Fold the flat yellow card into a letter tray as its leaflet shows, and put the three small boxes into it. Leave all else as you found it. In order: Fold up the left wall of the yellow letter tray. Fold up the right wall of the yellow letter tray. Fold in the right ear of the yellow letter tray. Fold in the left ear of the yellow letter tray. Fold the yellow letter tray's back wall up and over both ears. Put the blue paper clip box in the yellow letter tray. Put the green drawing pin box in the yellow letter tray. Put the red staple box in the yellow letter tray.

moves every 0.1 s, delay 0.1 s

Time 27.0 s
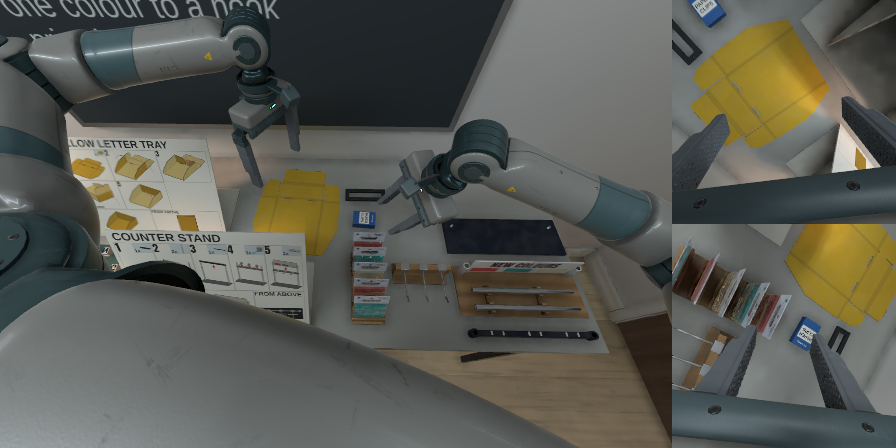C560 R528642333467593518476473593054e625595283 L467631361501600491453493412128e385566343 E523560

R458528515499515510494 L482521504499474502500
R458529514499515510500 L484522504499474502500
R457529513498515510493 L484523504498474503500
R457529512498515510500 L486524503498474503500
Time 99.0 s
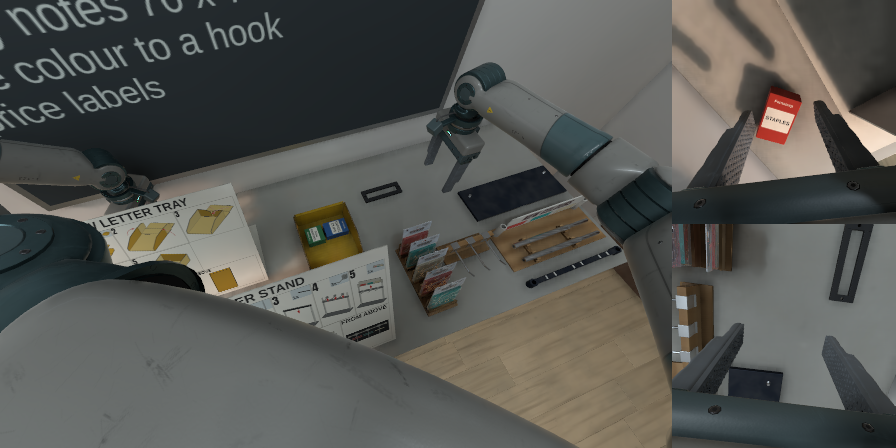C560 R572656373501600500469500595090e613584298 L369687350490599501490500401067e350555300 E523560

hold
hold
L500500500500505500500
L499501502500510499503
L499503504500515499500
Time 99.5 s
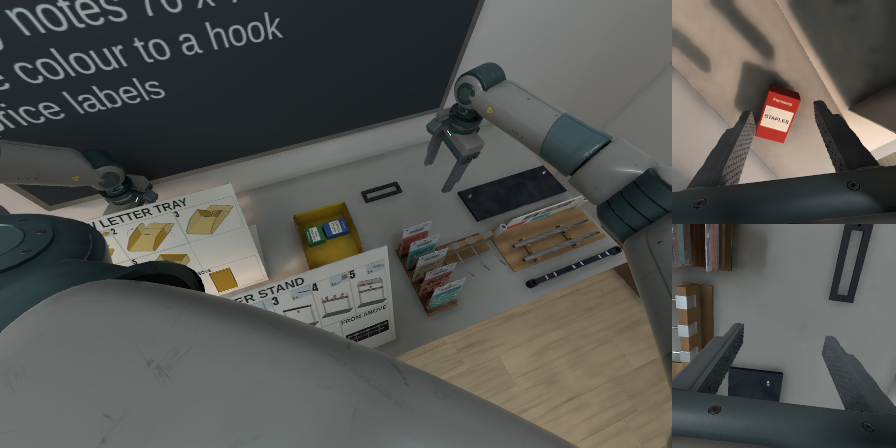C560 R572656373501600500469500595090e613584298 L369687350490599502486500401069e350555300 E523560

L498504504500517499500
L498506504500519499496
L498508504500520499500
L498511503500521500500
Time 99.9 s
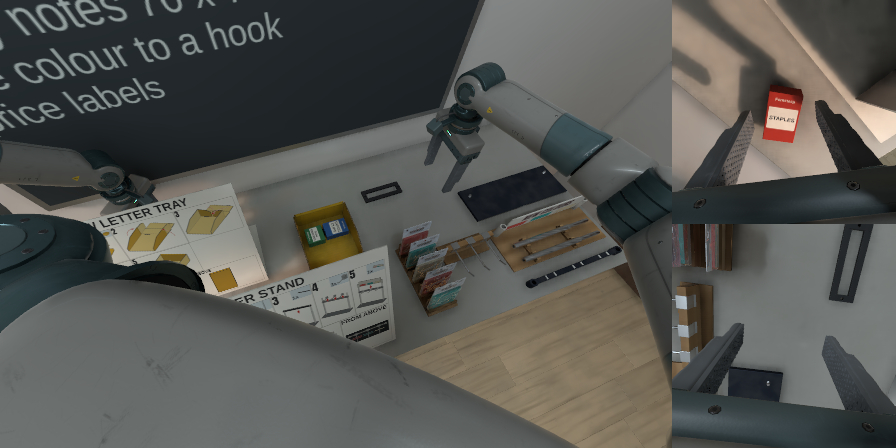C560 R572656373501600500469500595090e613584298 L368689351492600503470500405070e351555301 E523560

L499514502500520500506
L499515501500517500500
L500515499500513500490
L500511499500508500490
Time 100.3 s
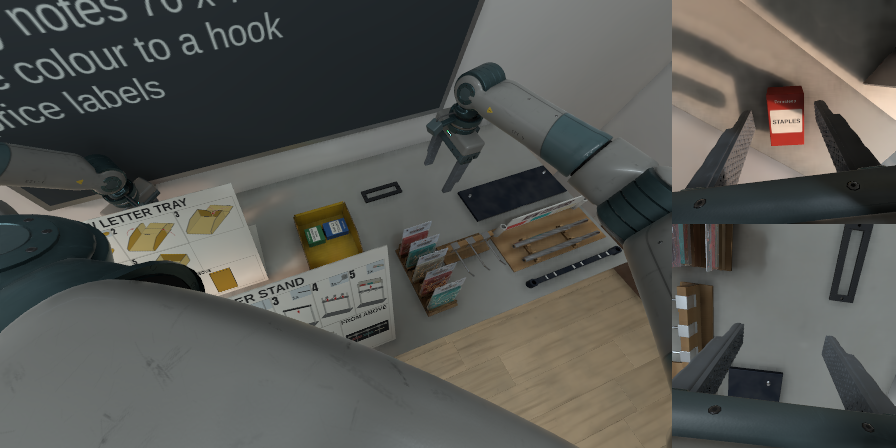C560 R572656373501600500469500595090e613584298 L368694352493600504449500414061e352558304 E523560

L501508499
hold
hold
hold
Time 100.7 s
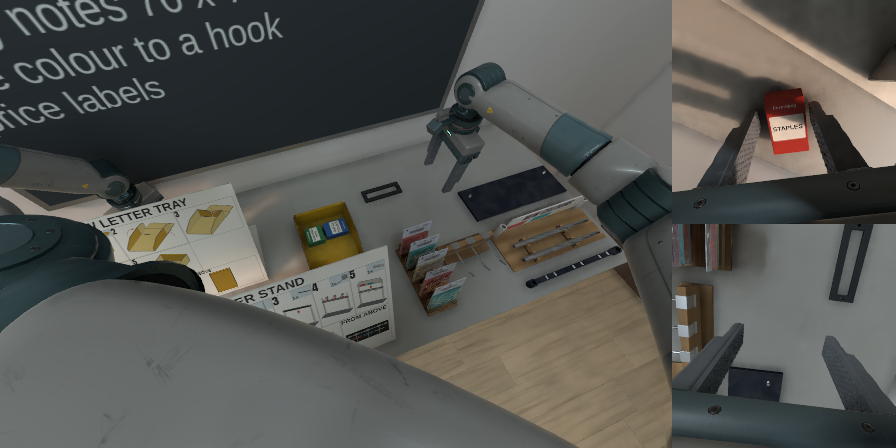C560 R572656373501600500469500595090e613584298 L368696352493600504446500416056e353559305 E523560

L500499498500500500477
hold
L500499499
hold
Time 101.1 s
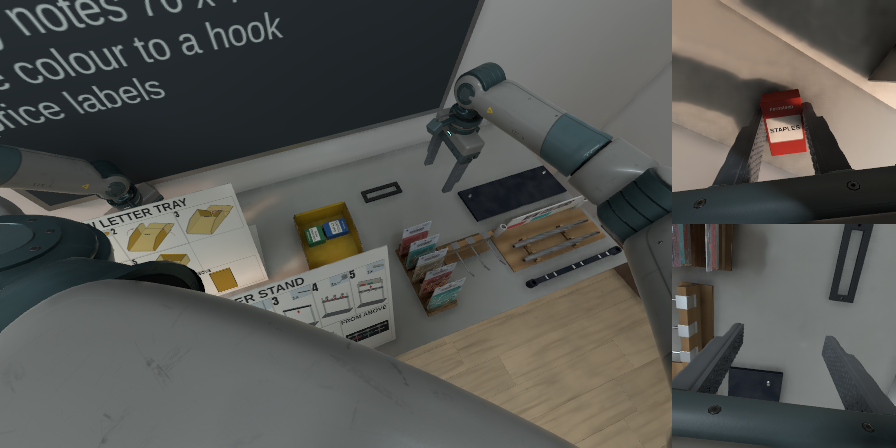C560 R572656373501600500469500595090e613584298 L368696352493600504446500416039e353559305 E523560

L500499499500500500491
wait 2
L501493499
L503488499500499500500
L516485502501493500500
L532486505500485500500
